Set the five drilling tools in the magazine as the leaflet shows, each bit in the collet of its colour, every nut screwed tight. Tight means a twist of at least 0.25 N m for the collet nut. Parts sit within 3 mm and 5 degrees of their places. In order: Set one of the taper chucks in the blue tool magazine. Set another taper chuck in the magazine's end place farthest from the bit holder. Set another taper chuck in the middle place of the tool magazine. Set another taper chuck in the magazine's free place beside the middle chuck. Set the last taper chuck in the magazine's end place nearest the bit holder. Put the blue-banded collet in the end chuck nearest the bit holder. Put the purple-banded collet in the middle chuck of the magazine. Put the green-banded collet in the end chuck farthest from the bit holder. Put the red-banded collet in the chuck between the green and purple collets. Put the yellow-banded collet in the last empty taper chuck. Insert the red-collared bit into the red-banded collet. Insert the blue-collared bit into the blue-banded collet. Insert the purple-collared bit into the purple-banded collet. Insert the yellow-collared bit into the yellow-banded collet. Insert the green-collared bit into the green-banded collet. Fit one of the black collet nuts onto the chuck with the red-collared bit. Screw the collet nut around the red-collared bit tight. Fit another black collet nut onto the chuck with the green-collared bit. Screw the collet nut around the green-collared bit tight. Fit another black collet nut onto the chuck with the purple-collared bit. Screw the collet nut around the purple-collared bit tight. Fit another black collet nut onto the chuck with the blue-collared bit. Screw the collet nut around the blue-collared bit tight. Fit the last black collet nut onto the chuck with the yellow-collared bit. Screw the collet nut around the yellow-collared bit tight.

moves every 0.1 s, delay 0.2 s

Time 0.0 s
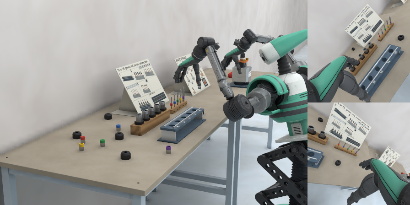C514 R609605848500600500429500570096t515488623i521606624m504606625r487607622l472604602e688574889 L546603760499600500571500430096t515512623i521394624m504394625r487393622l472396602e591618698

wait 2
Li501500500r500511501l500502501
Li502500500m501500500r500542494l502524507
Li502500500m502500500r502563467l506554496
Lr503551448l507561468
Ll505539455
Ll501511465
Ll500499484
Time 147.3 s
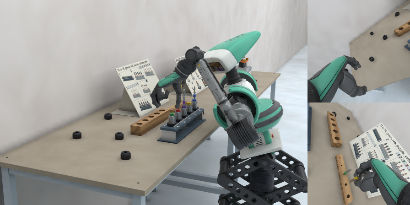C514 R544631892500600500407500464003t514537624i525555626m506555624r490540560l479540554e632624873 L516603658499600500595501470060t515491624i524416625m507416625r490459566l478461560e581622621

R502471457500482499500
R503479452499482500500r499501499l500501499
R503485450499482500500
R503490449499483499500
R503493448499483499500t504512496r500501499l500501500
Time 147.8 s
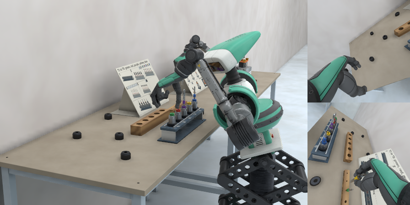C514 R545616874500600501422500438003t514537624i525556626m505555624r490541557l478541551e625618875 L516603658499600500595501470060t515491624i524416625m507416625r490459566l478461560e581622621

R503496447499482500500
R503498447499482500500
R504500447499482500500
R503501447499482500500
R503502447499483500500
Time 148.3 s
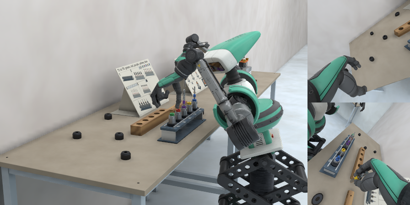C514 R546613843500600501449501414003t514537624i525556626m505555624r490542556l478542551e621615875 L516603658499600500595501470060t515491624i524416625m507416625r490459566l478461560e581622621

R503502447499483499500e481488501
R503502447499482499500e477488500
R503503447498482500500i497489496m501496499r500501499e475487498
R503506449499483500500e474487497
R503512454499483500500
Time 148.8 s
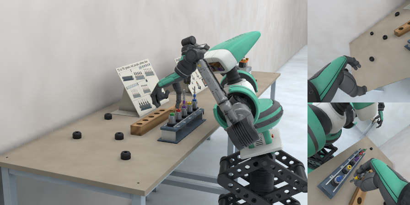C514 R548613815500600501479501402003t514537624i525556626m505555624r490542556l478542551e612609875 L516603658499600500595501470060t515491624i524416625m507416625r490459566l478461560e581622621

R502516468499482500500
R501518483499484500500
R501512494498490499500
R501504499
hold
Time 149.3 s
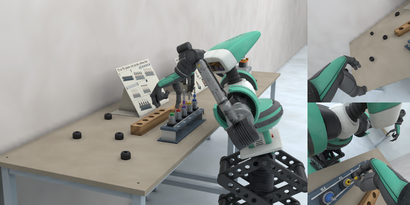C514 R549620798500600501509501400004t515537624i525556626m507555625r490543556l478542551e600604873 L516604658499600500595501470060t515491624i524416625m507416625r490459566l478461560e582622621

hold
hold
R498502501498500499500
R498503503496500497500
R498504504496500496500
R499505503
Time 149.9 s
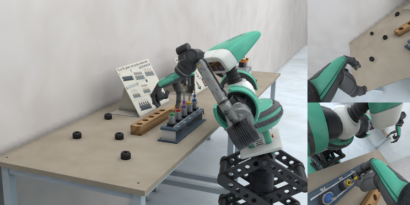C514 R548621798501600499511499401004t515537624i525556626m507555625r490543556l478542551e600604873 L516603658499600500595501470060t515491624i524416625m507416625r490459566l478461560e582622621

R500505501
R500505500
R500505499
R500505500
R500505500
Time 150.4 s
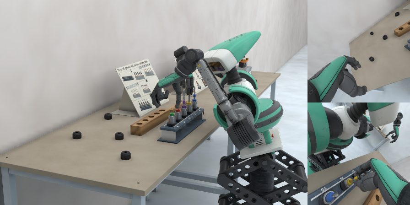C514 R548624799504600495511495401004t515537625i525556626m507555625r490543556l478542551e600606874 L516603658499600500595501470060t515491624i524416625m507416625r490459566l478461560e582622621

R500505500
R501505500
R501506500
R500506500
R500505500
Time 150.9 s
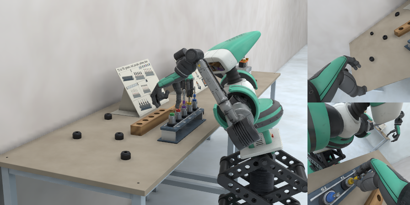C514 R548627799505600495511495401004t515537625i525556626m507555625r490543556l478542551e601607874 L516603658499600500595501470060t515491624i524416625m507416625r490459566l478461560e582622621

R500505500
R500505500
R500505500
R500505500
hold
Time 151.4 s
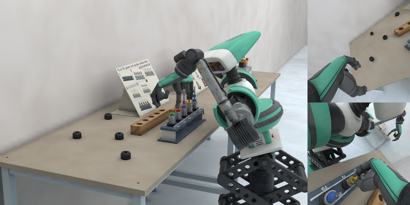C514 R548630799504600495511495401004t515537625i525556626m507555625r490543556l478542551e602608874 L516603658499600500595501470060t515491624i524416625m507416625r490459566l478461560e582622621

R500499500
hold
R500500500
hold
hold
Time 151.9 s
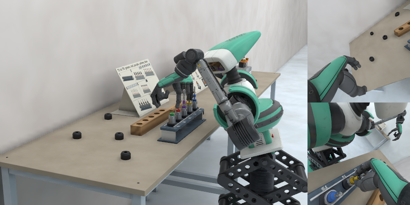C514 R548631799504600495511495401004t515537625i525556626m507555625r490543556l478542551e602608874 L516603658499600500595501470060t515491624i524416625m507416625r490459566l478461560e582622621

hold
Rt504511496i498491496
Rt502505499i499496499m500498500
R500500500500499500500t499500500i500501500m500501500
R500498500t500499500
R501491500t500499500i499502500m500502500
R501481500500501500500t500498500i499502500m500503500
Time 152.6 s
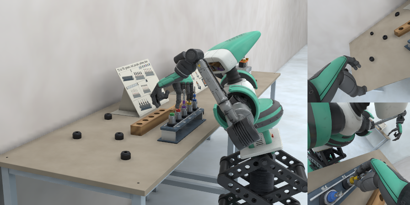C514 R548631799504600495511495401005t515536625i525556627m507555625r490543556l478542551e602608874 L516603658499600500595501470060t515491624i524416625m507416625r490459566l478461560e582622621

R500469500t500497500i500504500m500504500
R500460500t500491499i500511499m500509499r500498504l501498503
R500455499m500510500l500499503
R500455500i499507499r500498507l500499504
R500456500r500500504l500499502e488484493
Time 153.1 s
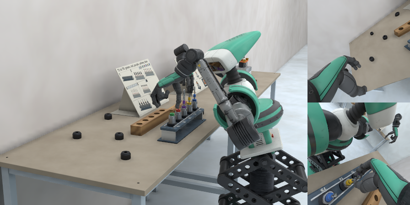C514 R548619799504600495511495401015t514531625i525562626m507561625r490543556l478542552e599603873 L516603658499600500595501470060t515491624i524416625m507416625r490459566l478461560e582622621

R500459500i499500500r500500502l500500502e487487493
R500474500r500500502l501499504e492491495
Ri500499500l501499503
Rr500500502l501499503
Rr500500502
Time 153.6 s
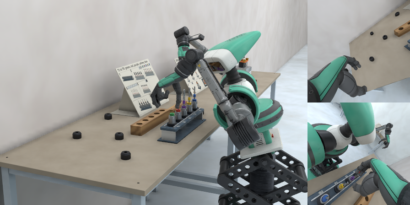C514 R548598799504600495511495401028t514525624i523569626m507568625r490541563l478540557e594595870 L516604658499600500595501470060t515491624i524416625m507416625r490459566l478461560e582622621

hold
R500500500500501500500r500499501
R499501501501503500500
R496502504503505499500
R494502506504508499500e505494499
R492503508506511499500e509491499
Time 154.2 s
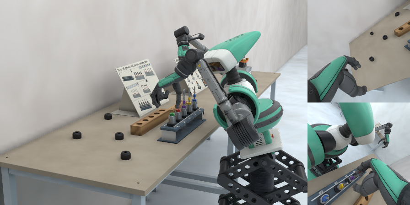C514 R548598800504600496509495400028t514525624i524568625m507568625r490540566l479539560e594595870 L516603658499600500595501470060t515491624i524416625m507416625r490459566l478461560e582622621

R491504511507515500500e512492500
R490504515507517500500e512493500
R488504519508520500500e514493500
R487504523508523500500e516492499
R487503526508525500500e518492499
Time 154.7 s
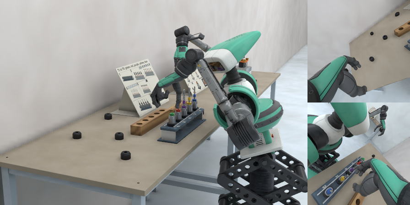C514 R543600805506600505486506401028t514525624i524568625m507568625r490540566l479539560e598592869 L516603658499600500595501470060t515491624i524416625m507416625r490459566l478461560e582622621

R488502531508527501500e519493499
R489502535508528502500e521494499
R490501538507530502500e522495499
R491500542506531503500e522497499
R494500544504531504500e523500500
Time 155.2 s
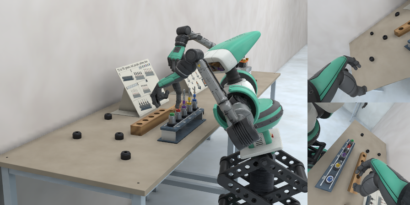C514 R537602821511598515443519420028t514525624i524568625m507568625r490540566l479539560e608588869 L516603658499600500595501470060t515491624i524416625m507416625r490459566l478461560e582622621

R496500546503531504500e523502500
R498500547503531505500e522503499
R500501547502530505500e521506500
R502502546501529505500e520507500
R504502544500527505500e519507500
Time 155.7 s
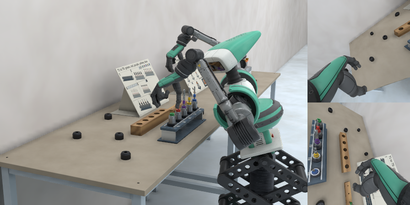C514 R534602845514598513408518466028t514525624i524568625m507568625r490540566l479539560e620589869 L516603658499600500595501470060t515491624i524416625m507416625r490459566l478461560e582622621

R505503542500526506500e517508500
R505504539499524506500e515509500
R506505535499521505500e513509500
R505505531499519504500e510509500
R505505528499517504500e509508500
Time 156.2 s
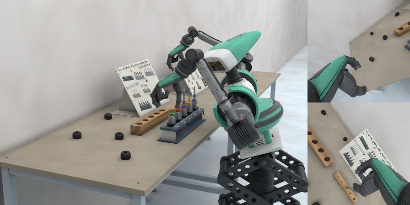C514 R536604867509599505401508515028t514525624i524568625m507568625r490540566l479539560e629593869 L516603658499600500595501470060t515491624i524416625m507416625r490459566l478461560e582622621

R505505524499514504500e508507500
R504504519499512503500e506506500
R503504515500510502500e504505500
R502503511500507502500e504504500
R501501507500504502500e503502500
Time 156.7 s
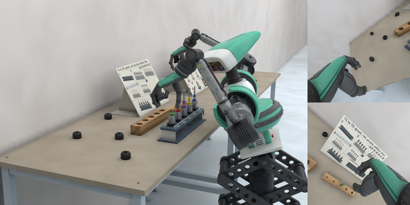C514 R538607881502600500409502542028t514525624i524568625m507568625r490540566l479539560e634598869 L516603658499600500595501470060t515491624i524416625m507416625r490459566l478461560e582622621

R501501504e500503501
R501501501500501500500e499500500
Re500499500
hold
hold
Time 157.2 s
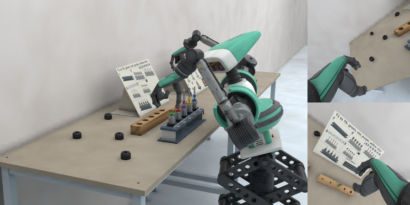C514 R538608885500600500413500549028t514525624i524568625m507568625r490540566l479539560e635600869 L516603658499600500595501470060t515491624i524416625m507416625r490459566l478461560e582622621

Re502495497
Re507483491
R500499500e511474486
Re511470483
Re509471482
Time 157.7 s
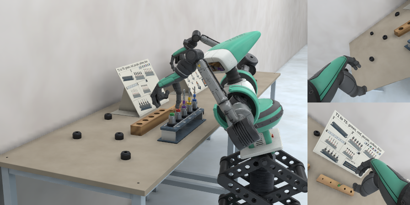C514 R538609885500600500413500549028t514525624i524568625m507568625r490540566l479539560e636596867 L516604658499600500595501470060t515491624i524416625m507416625r490459566l478461560e582622621

Re507472481
Re504479486
hold
hold
hold
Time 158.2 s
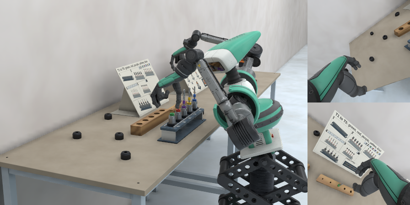C514 R538608884500600500413500549028t514525624i524568625m507568625r490540566l479539560e640582859 L516603658499600500595501470060t515491624i524416625m507416625r490459566l478461560e582622621

R500508500500498500500
R500519500500495500500
R500533501500494500500
R499543500500494500500
R499549499500494500500e507509501
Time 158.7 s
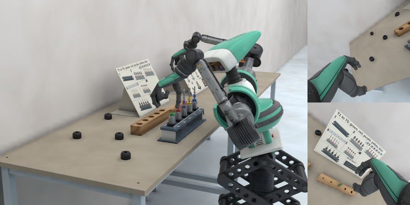C514 R538612884500600500411500546028t514525624i524568625m507568625r490540566l479539560e641584859 L516603658499600500595501470060t515491624i524416625m507416625r490459566l478461560e582622621

R500551499500495500500
R501547500
R501541500500499500500
R500531500
R500520500
